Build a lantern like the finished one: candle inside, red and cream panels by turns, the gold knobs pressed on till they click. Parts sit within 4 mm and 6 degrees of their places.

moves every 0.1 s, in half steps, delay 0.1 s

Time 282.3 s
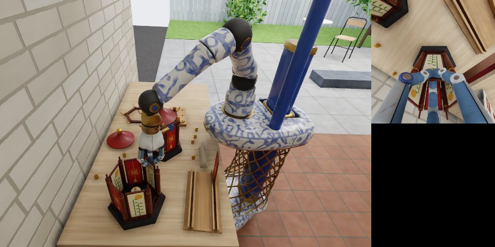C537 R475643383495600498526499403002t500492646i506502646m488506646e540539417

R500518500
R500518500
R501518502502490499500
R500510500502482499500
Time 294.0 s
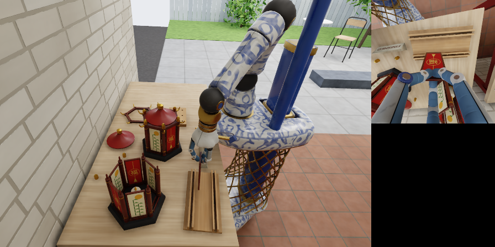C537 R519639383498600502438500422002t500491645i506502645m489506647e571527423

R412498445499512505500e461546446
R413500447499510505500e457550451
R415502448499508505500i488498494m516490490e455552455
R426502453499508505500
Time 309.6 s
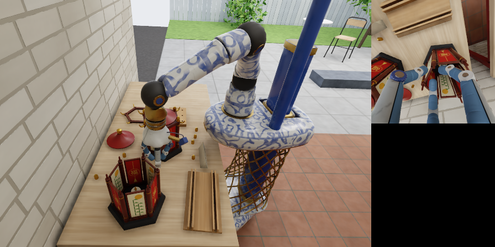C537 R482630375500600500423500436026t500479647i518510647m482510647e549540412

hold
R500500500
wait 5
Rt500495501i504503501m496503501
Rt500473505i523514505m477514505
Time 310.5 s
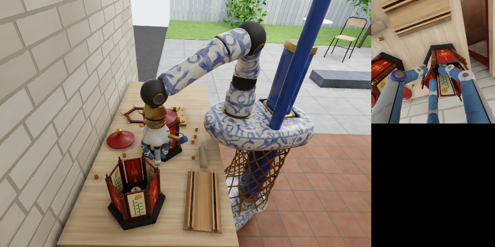C537 R482630375500600501423500436026t500479647i518510647m482510647e549540412

Rt500441499i552530499m448530499
Rt500430486i566538485m434538485
Rt500442476i555531477m445531477
Rt500467480
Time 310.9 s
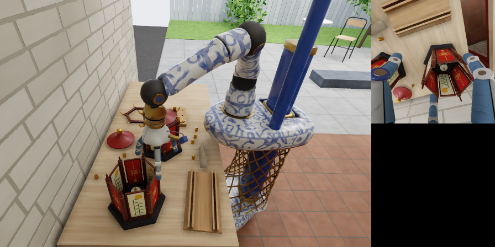C537 R482630375500600501423500436142t500405638i583548640m417548640e549540412

hold
hold
Rt500493494
Rt500499498
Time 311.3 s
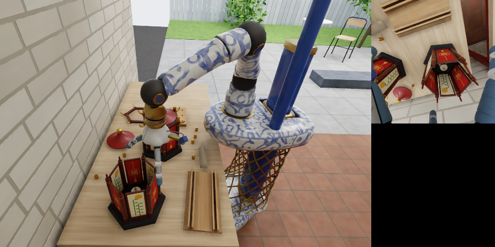C537 R482630375500600501423500436142t500391628i595554629m405555629e549540412

hold
R497500507t500506504i495498503m505498503
R493498520
R482496543
R468494568t500505505i496497503m504497503
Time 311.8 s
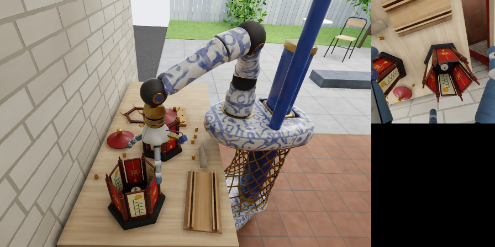C537 R481630378500600501423500436142t500395631i591553632m409553632e548539414

R455492585t500502501i498499501m502499501e479484527
R445490595t500505503i494496504m506496504e471488526
R442488598500502500500t500501501i500500499m499500500e465492528
R439488597500504500500t500503503i498499502m502499502
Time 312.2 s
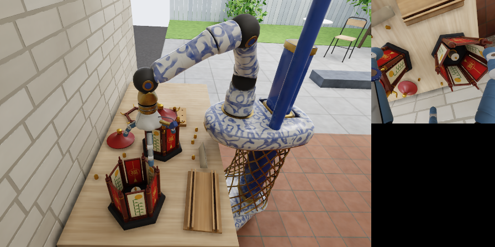C537 R473629393500600500423500436142t500399633i588551634m413551634e545536418

R438488595502504499500t500500501i501500500m500500499
R436488596502504499500
R436492596500504500500t500499499m500500499
R442496598501504502500
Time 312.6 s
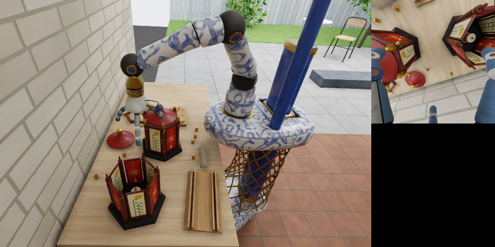C537 R459626414501600500421501438142t500400635i587550635m414550635e535536425

R444500598501504502500e455514527
R450506600500504500500e455516527
R456514603500504500500e454516532
R465522605501504502500e458514534
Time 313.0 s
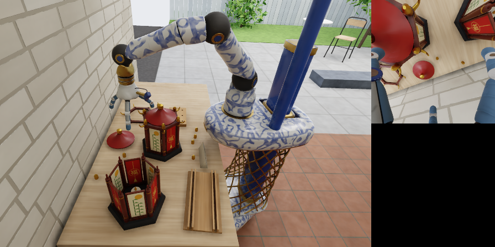C537 R446627438501600500419500441142t500400634i587550635m414550635e522539434

R472532605501506502500i499500500e458518534
R478540604
R482548604500504500500
R488552600500504500500
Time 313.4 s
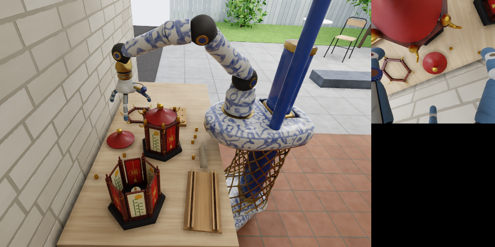C537 R441633457500600500418500443142t500400634i586550635m414550635e515542440

R491556598501504502500
R495558596501504502500e460532538
R496560595501504502500
R495562594503504501500
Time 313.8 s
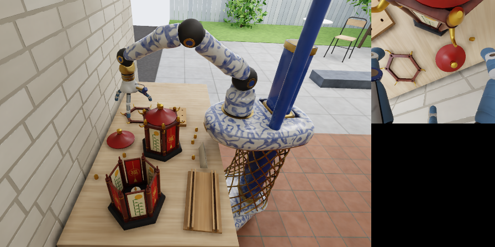C537 R439645479500600499416500446142t500400634i586550635m414550635e506548449

R498566594502504499500
R499566592500504500500
R499566592
R499568592501504502500e468554556
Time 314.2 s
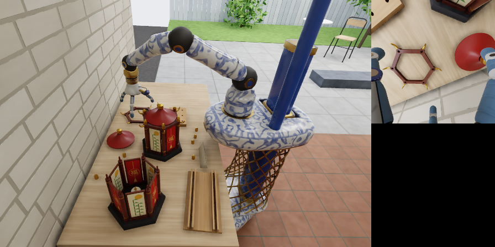C537 R438659499501600500414501448142t500400634i586550635m414550635e498557460

R499564584e473554553
R500558574e480550552
R500544558e486540543
R499530538
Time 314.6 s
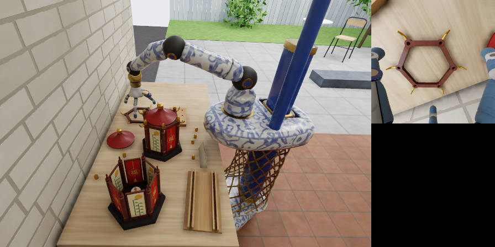C537 R438674519500600500413500450142t500400634i586550635m414550635e491571475

R500516519
hold
hold
hold
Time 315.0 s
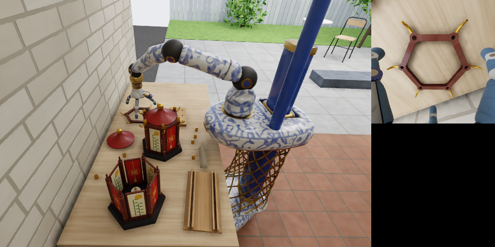C537 R438677522500600500414500450142t500400634i586550635m414550635e491572477

R500500500
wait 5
R497512499
R496526498
R496536498
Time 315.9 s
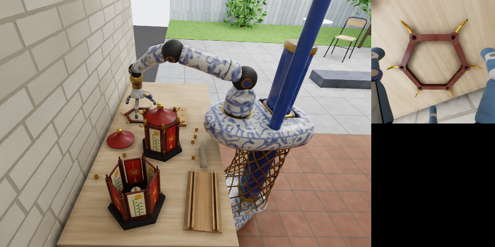C537 R437678522500600500414500450142t500400634i586550635m414550635e491573477

R497538499500498500500
R500534500
R500526500500500500500
R500514500
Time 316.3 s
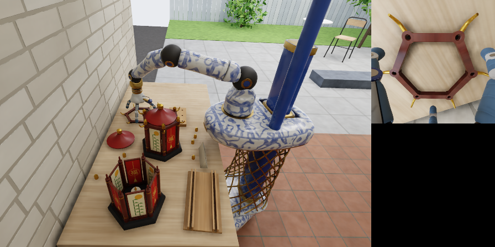C537 R437686522500600500414500449142t500400634i586550635m414550635e489578478

hold
hold
hold
Rt500503502i498499502m502499502
Rt500505504i496498504m504498504
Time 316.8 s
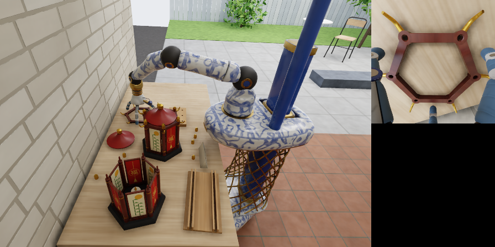C537 R437687522500600500414500449142t500400635i586550635m414550635e489580478

hold
Rt500504503i495497504m504498503
Rt500505503i494496504m504497503
Rt500505503i494497504m504497503
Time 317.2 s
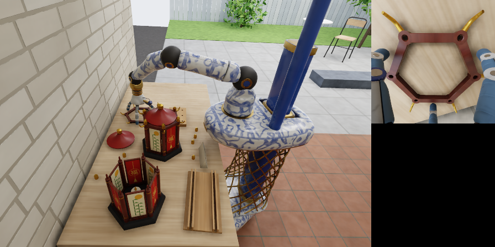C537 R437687522500600500414500449142t500406639i580546640m419547639e489580478

Rt500504503i496497503m503498503
Rt500503502i497498502m503499502
Rt500503502i496498503m504498503
Rt500503502m504498503
Rt500503502i496498503m504498503
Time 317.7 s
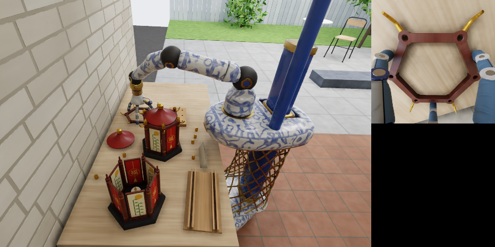C537 R437687522500600500414500449142t500412643i576544644m423545643e489580478

Rt500499500i498499501m502499501
Rt500506502i489494504m510494504
Rt500513504i480489507m519489507
R500500500t500517505i475486508m524486508
R500490500
R500480500
R500470500t500516505
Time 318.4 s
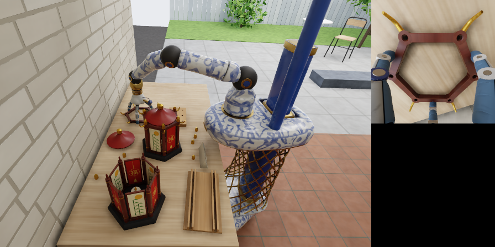C537 R437685522500600500414500450142t500413643i574543645m424543644e489578478

R500466500
R500478500
hold
hold
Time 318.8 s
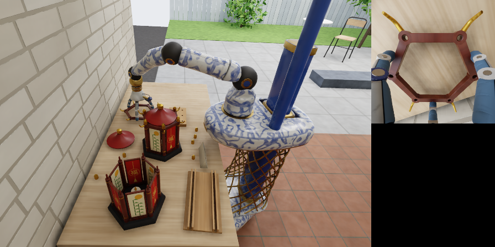C537 R437681522500600500414500449142t500413644i574543645m424543644e490575478

R499488491
R500474481
R499450468e508466467
R498428457500498500500
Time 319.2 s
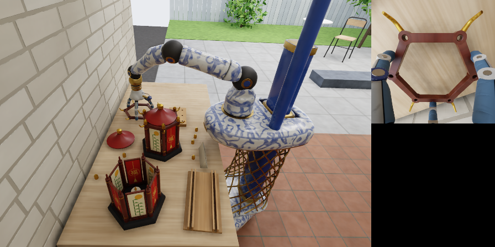C537 R437677519500600500414500449142t500413644i574543645m424543644e491573476

R498414450500496500500
R496406446499494498500
R493404446499494498500
R490404443499494498500
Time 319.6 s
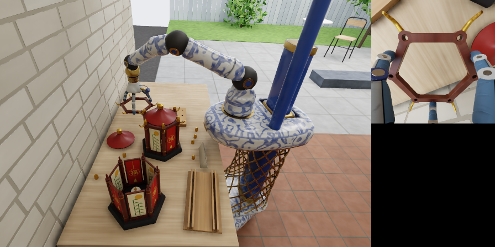C537 R436659509500600500415500447142t500413644i574543645m424543644e495561467

R491410438499494498500e528458460
R492414432500492500500e528462458
R493422422500492500500
R496430414499492498500i478486507
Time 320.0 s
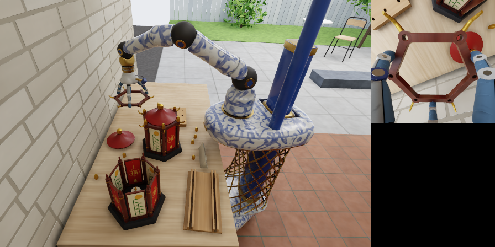C537 R434640495500600500418500442142t500413644i574543645m424543644e501551459

R499442408499492498500
R500454402500492500500
R506466396500494500500
R508476393499494498500e527490451
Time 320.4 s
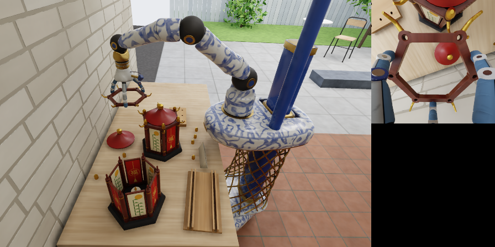C537 R434628475500600500422501438142t500413643i574542645m425543644e508545451

R510486392499492498500e524496451
R512492391500492500500e526496454
R517498392500492500500e526496457
R520500393499492498500e524500458
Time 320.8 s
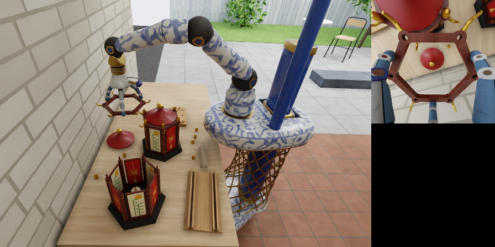C537 R437626449501600501426501433142t500413643i574542645m425543644e515543438

R520504393497494499500e522504459
R519508395498494501500
R519510407500494500500
R517508423
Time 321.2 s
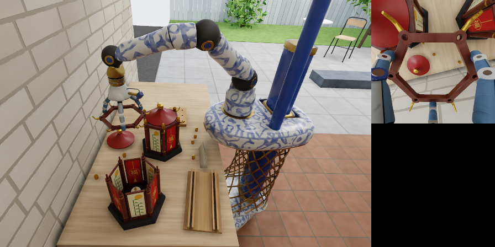C537 R441627427501600501429501430142t500413643i574542645m425543644e520544429

R512508446
R507504468498498501500
R503502486
hold
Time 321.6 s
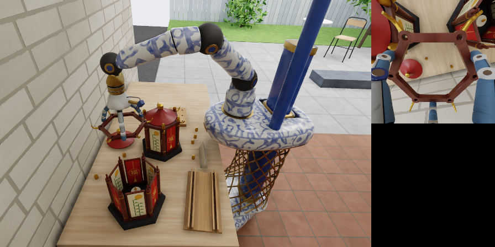C537 R443629418501600500429501429142t500413643i574542645m425543644e521545427

hold
hold
R500498500 B500502500
B499507500
Rt499517505 B497515500
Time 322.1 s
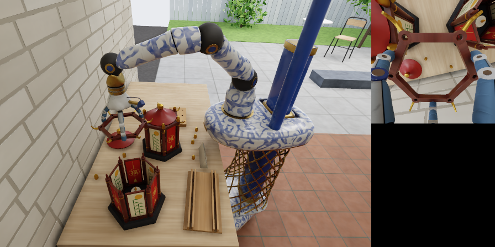C537 R443629418501600500429501429142t500413643i574542645m425543644e521545426

B495523500
B494530500
B493535499
B493540499
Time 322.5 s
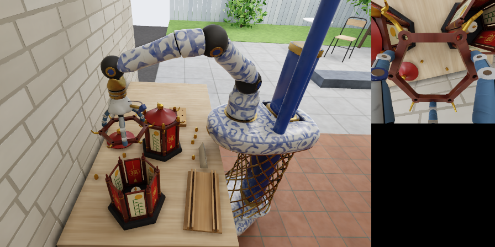C537 R446629410501600500430501429142t500413643i574542645m425543644e524545418

B492543499
B491545500
B491544500
B492543500
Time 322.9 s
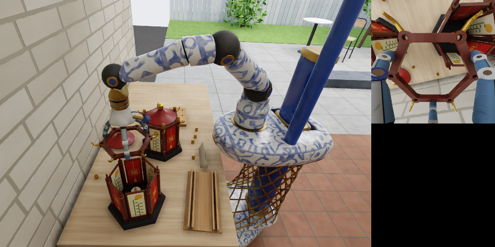C537 R453629393501600500429501429142t500413643i574542645m425543644e531545401

B493540499
B493536499
B494530500
B495524500
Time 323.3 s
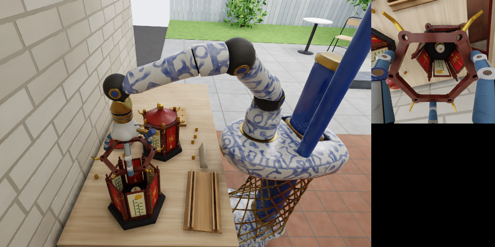C537 R459629375501600500429501429142t500413643i574542645m425543644e538545382

B497517500
B498509500
hold
Rt499518506i478487507
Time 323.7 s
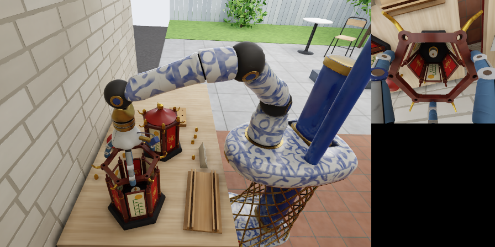C537 R461629369501600500429501429142t500413643i574542645m425543644e539545377

hold
hold
hold
hold
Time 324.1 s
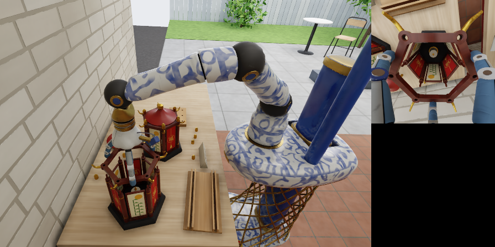C537 R461629369501600500429501429142t500413644i574542645m425543644e539545377

R500510500
R502520499
R500524500
R500520500
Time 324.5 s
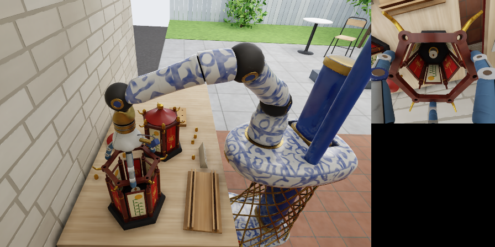C537 R461631369501600500429501429142t500413644i574542645m425543644e539546377

R500512500
hold
hold
R501498502500498500500
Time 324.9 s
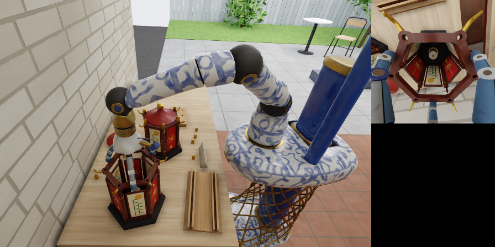C537 R461634369501600500429501429142t500413644i574542645m425543644e538547377

hold
R500498500
hold
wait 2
R498508501500502500500
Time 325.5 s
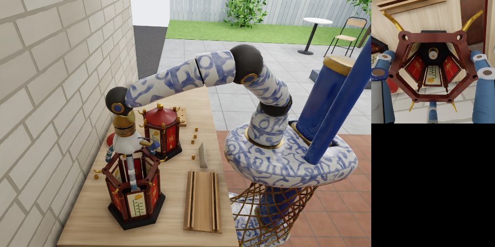C537 R461634369501600500430501429142t500413644i574542645m425543644e538547377

R497516502501502502500
R498522501
R500520500
R500512500
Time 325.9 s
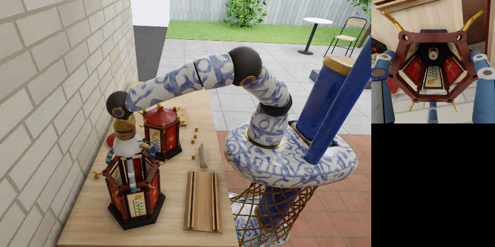C537 R461638369500600501429501429142t500413644i574542645m425543644e538548376

hold
hold
hold
R500508500
R500518500
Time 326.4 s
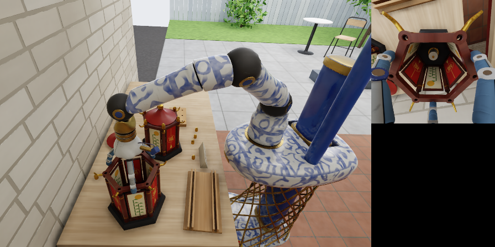C537 R461638369500600501429501429142t500413644i574542645m425543644e537549376

R500520500
R500516500
R501508502
R501502502
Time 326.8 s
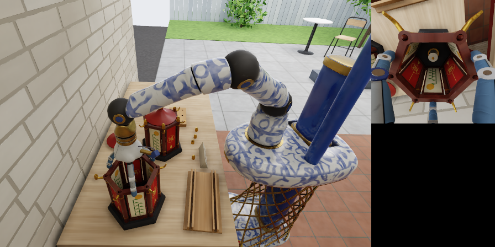C537 R461642369500600501429501429142t500413644i574542645m425543644e536550375

hold
R500500500
Rt499514505i484490506m516490506
Rt500504502i495497503m505497503
Rt500499500i501500500m499500500
Rt500499499i501501499m499501499
Rt500499499i501501499m499501499
Rt500498498i501501498m498501498
R500500500t500494496i504503496m495503496
Rt500492495i507504495m494504495
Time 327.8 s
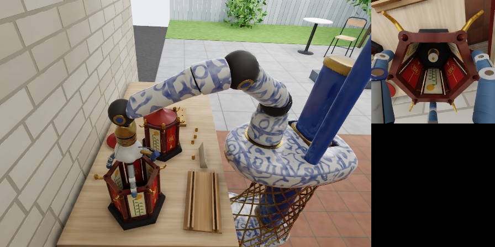C537 R461643369500600500429501429142t500411642i577544643m422545642e536550375

Rt500495497i506503496m496503497
hold
Ri501501499
hold
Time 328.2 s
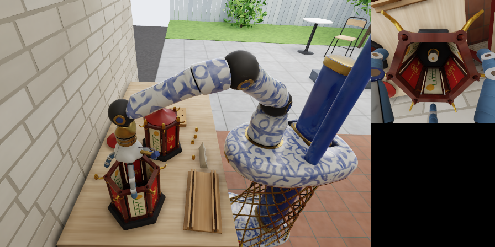C537 R461643369500600501429501429142t500404638i583548638m417548638e536550375

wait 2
R500494500
R500484500
R500472500
R500464500
R500466500
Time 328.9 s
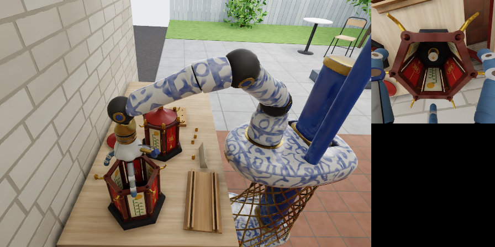C537 R461640369500600501429501429142t500404638i583548638m417548638e537549376

R500476500
R500486500
hold
hold
